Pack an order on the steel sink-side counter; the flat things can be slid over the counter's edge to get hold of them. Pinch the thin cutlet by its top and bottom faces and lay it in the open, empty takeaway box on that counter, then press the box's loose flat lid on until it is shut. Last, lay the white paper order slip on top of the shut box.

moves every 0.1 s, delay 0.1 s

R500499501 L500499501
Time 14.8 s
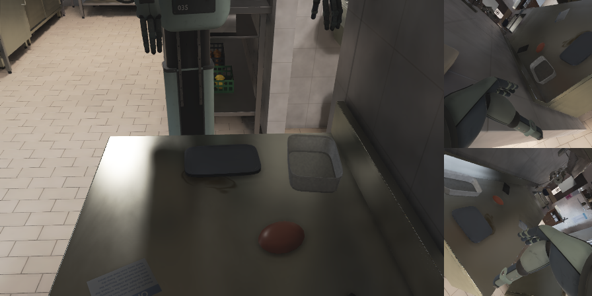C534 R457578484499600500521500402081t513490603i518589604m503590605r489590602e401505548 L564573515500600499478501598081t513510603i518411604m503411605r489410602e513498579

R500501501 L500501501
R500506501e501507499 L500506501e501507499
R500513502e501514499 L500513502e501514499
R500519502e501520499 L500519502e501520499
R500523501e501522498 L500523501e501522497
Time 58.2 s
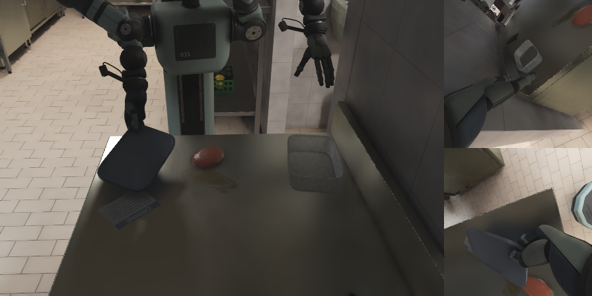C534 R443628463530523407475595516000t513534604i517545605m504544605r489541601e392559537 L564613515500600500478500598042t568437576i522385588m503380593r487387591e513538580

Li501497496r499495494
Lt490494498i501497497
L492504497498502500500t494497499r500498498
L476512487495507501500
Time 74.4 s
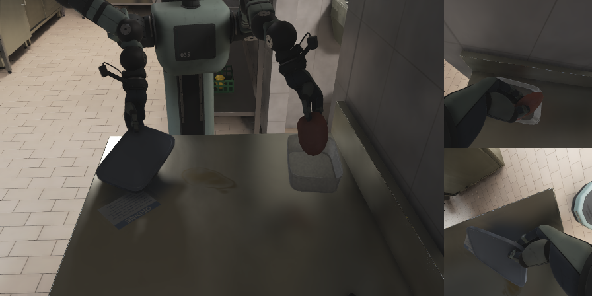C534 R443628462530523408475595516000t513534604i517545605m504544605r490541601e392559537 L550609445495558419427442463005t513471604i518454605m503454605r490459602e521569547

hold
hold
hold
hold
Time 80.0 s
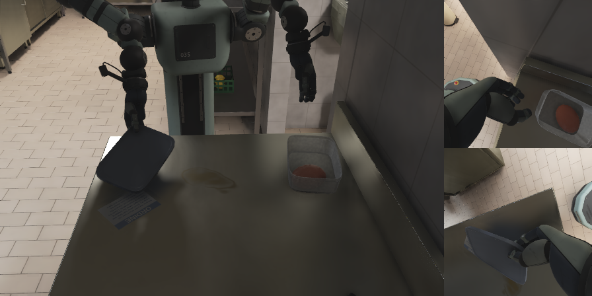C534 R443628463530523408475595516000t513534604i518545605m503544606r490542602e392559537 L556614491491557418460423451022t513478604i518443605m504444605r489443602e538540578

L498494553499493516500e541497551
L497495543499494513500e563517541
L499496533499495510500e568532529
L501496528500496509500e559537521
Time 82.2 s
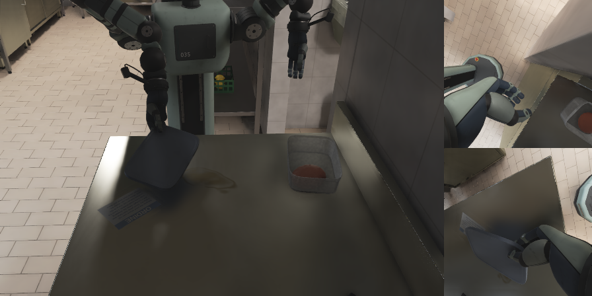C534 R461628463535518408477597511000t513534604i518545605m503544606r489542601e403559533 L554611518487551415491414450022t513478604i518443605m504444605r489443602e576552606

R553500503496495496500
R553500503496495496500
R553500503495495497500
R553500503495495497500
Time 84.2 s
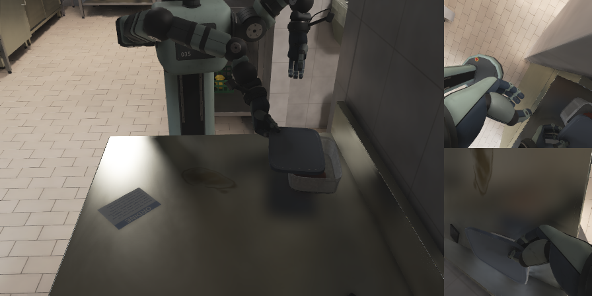C534 R532630465554496416490599489000t513534604i518545605m503544605r489543601e453580528 L554611518487551415491414450022t513478604i518443605m504444605r489443602e576552606

R502507502e502514496
R500507501t500513495i499492497m500498499r500499500
R499503500t500501500i500499500m500499500r500499500
Rt500499500i500501500m500501500r500501500
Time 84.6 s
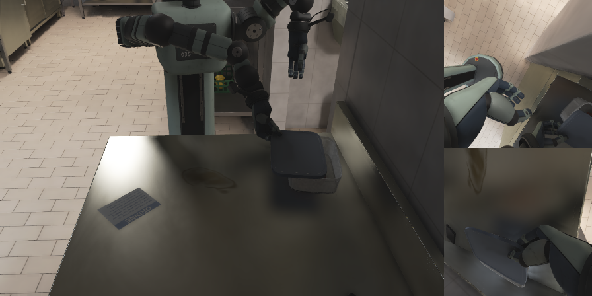C534 R533633465554497416490599490000t513534604i517545606m503544605r489543601e454584527 L554611518487551415491414450022t513478604i518443605m504444605r489443602e576552606

hold
Rt500500499i500501500m500502500r500502500
Ri500501500m500502500r500502500
Rt500496500i500505500m500505500r500506500
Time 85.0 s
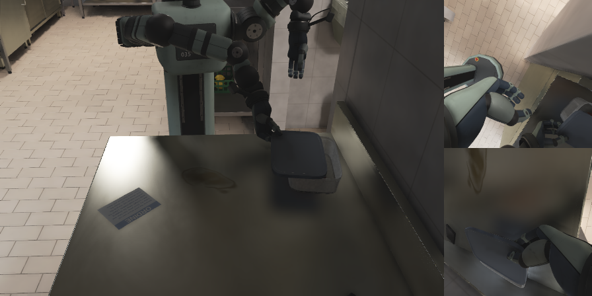C534 R533633465554497416490599490002t513532604i518547606m503546606r489544601e454584527 L554611518487551415491414450022t513478604i518443605m504444605r489443602e576552606

Rt499491500i500509499m500509500r500509500
Rt499490500i500510499m500510500r500511501
Rt500493500i500506500m501507500
Rt500497500
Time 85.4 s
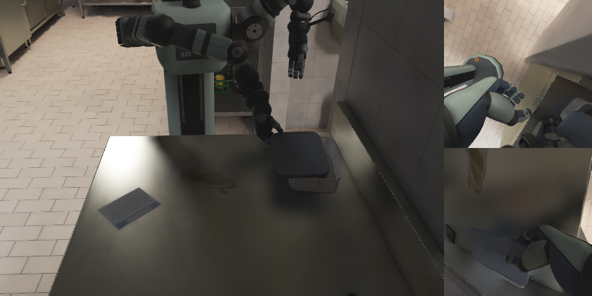C534 R533633465554497416490599490019t512524604i518556605m503555605r489554602e454584527 L554611518487551415491414450022t513478604i518443605m504444605r489443602e576552606

Rr501502500
hold
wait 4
R498499501
hold
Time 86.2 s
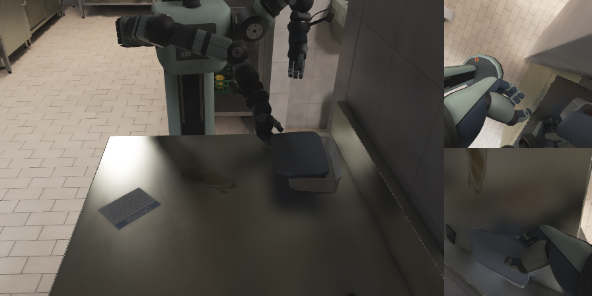C534 R533633465554497416490599490022t513522604i518557605m504557605r490557602e454584527 L554611518487551415491414450022t513478604i518443605m504444605r489443602e576552606

hold
R498499501
hold
R498499501501500500500t500499500i500502500m500502500r500502500
R497500501508501499500t500497500i500503500m500503500r500503500
R494500502514501499500
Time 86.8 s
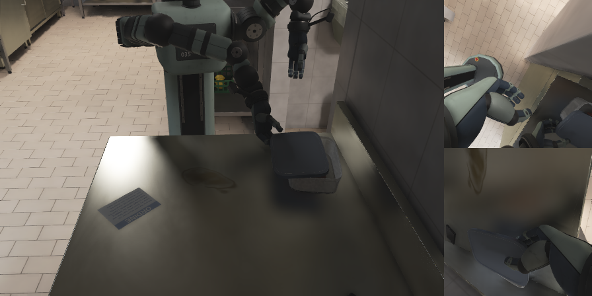C534 R533633465554497416490599490023t513522604i518557605m504557605r490557602e454584527 L554611518487551415491414450022t513478604i518443605m504444605r489443602e576552606

R488500506513501499500
R481498509509501500500
R477498510506500500500
R477497505506498500500t500501500i500499500m500499500r500499500
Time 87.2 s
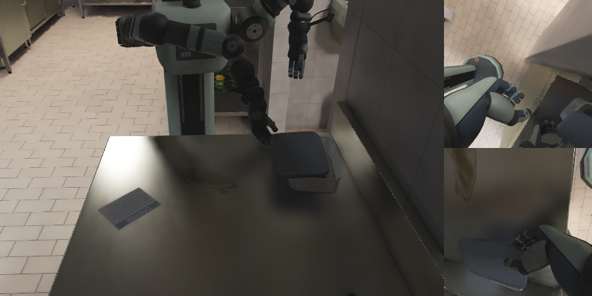C534 R529634467553511416491599507028t512519604i518560605m504560605r490560602e449582525 L554611518487551415491414450022t513478604i518443605m504444605r489443602e576552606

R480495482504488500500t501505499i500497499m500498499
R485490459502478500500t500501500i500498500m500499500
R489492454500476500500t500504500i500498500m500499500
R495495464499480500500t500507499i500496500m500498500
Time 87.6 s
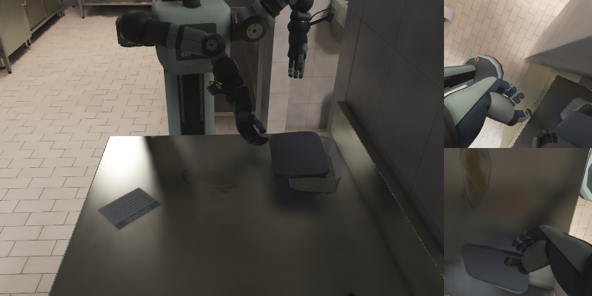C534 R521632461565516426489599512024t513522604i518558605m504558605r490559602e437581521 L554611518487551415491414450022t513478604i518443605m504444605r489443602e576552606

R500498471499483500500t500499500i500501500m500499500
R502497474499486499500
R505497484500491499500m500501500
R508496494i500501500
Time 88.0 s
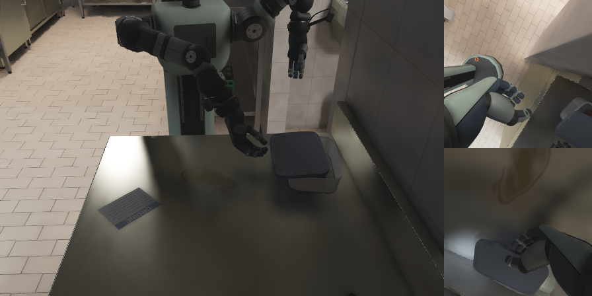C534 R521631447582515445487599509022t513523604i518557605m504557605r490559602e439586520 L554611518487551415491414450022t513478604i518443605m504444605r489443602e576552607

R511496500
R512496501
R512497501
R512497501
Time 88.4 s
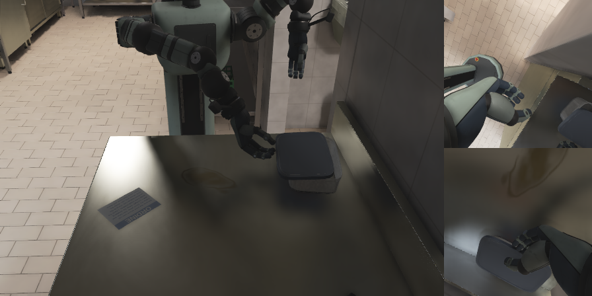C534 R526630445584515447487599509025t513521604i518558605m504558605r490559602e447588522 L554611518487551415491414450022t513478604i518443605m504444605r489443602e576552607

R508498501499500500500
R505499501
R502499501
R503499501
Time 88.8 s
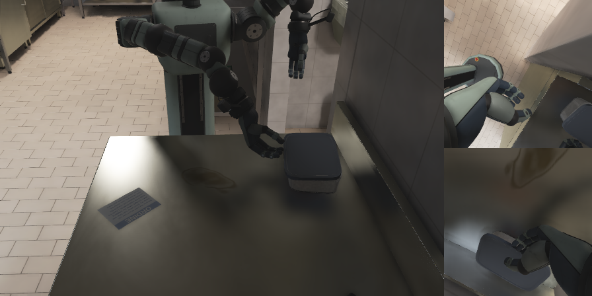C534 R531629445584515447487599508025t513521604i518558605m504558605r490559602e454591525 L554611518487551415491414450022t513478604i518443605m504444605r489443602e576552607

hold
hold
hold
hold
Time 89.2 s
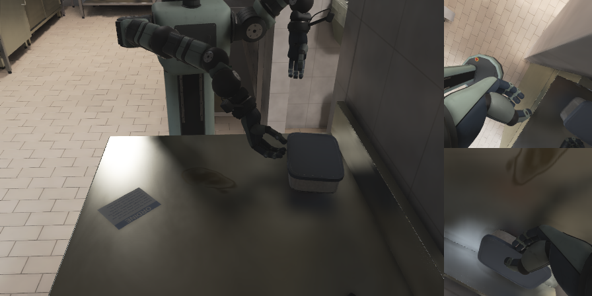C534 R532629444584515447487599508025t513521604i518558605m504558605r490559602e457592527 L554611518487551415491414450022t513478604i518443605m504444605r489443602e576552607

hold
hold
R498499503
R497499504
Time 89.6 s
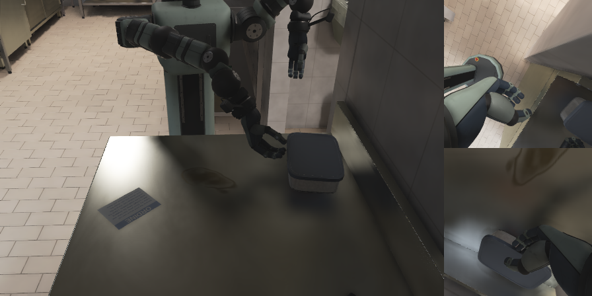C534 R532629444584515447487599508025t513521604i518558605m504558605r490559602e457592527 L554611518487551415491414450022t513478604i518443605m504444605r489443602e576552607

hold
hold
hold
hold
R493490502499499501500
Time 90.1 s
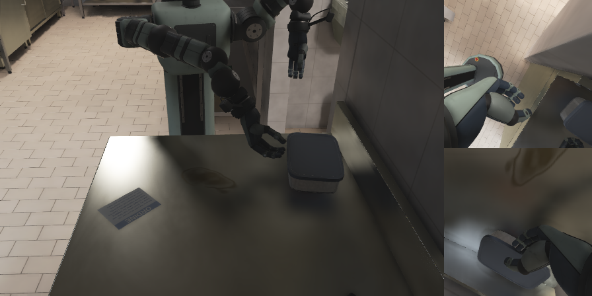C534 R531629445584515447487599508025t513521604i518558605m504558605r490559602e456591526 L554611518487551415491414450022t513478604i518443605m504444605r489443602e576552607

R489482503497497502500
R490482503493494503500
R495490503489490505500
R500495502486486508500
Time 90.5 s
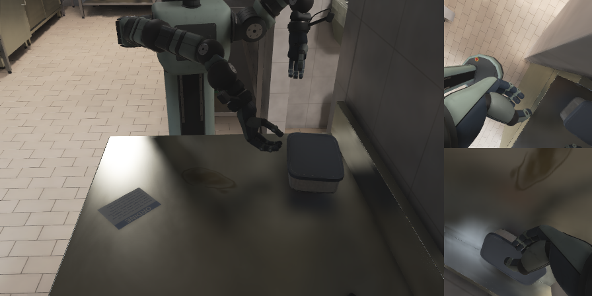C534 R529624445585515450484599502025t513521604i518558605m504558605r490559602e451586525 L554611518487551415491414450022t513478604i518443605m504444605r489443602e576552607

R501496501483484510500
R502496502479480511500
R501496502476478512500
R501495502474476513500
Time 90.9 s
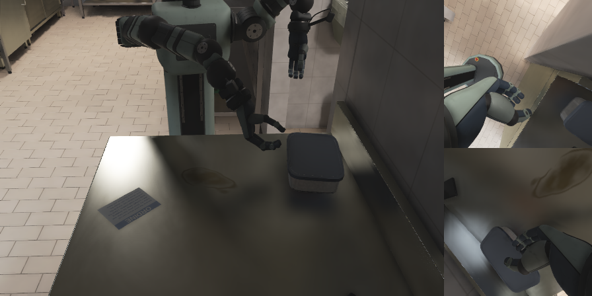C534 R530622446593517468474593474025t513521604i518558605m504558605r490559602e449584525 L555611518487551415491414450022t513478604i518443605m504444605r489443602e576552607

R502495502473475514500
R503495502473475514500
R504494502473475514500
R504494502472474514500
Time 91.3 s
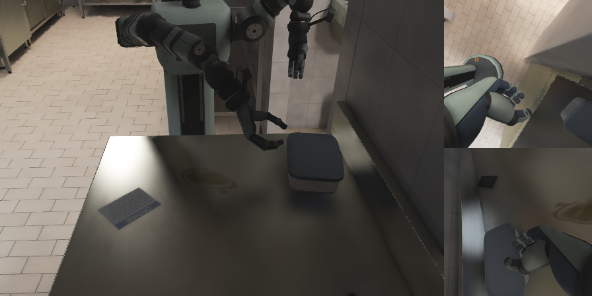C534 R532621447595530493474569433025t513521604i518558605m504558605r490559602e449582525 L554611518487551415491414450022t513478604i518443605m504444605r489443602e576552607

R503494503472474514500
R503495504473475514500
R503495503475477513500
R502497503484485509500
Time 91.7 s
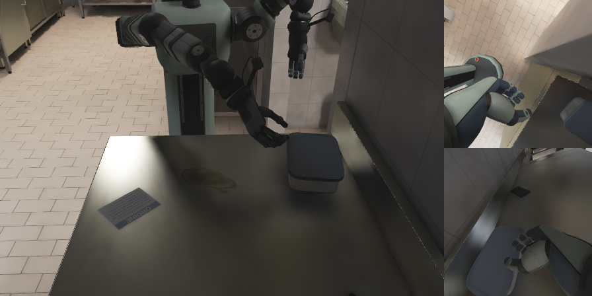C534 R533620448585551512493533406025t513521604i518558605m504558605r490559602e451583526 L554611518487551415491414450022t513478604i518443605m504444605r489443602e576552607

R500498502494494503500
R498498501499499500500
hold
R498499502
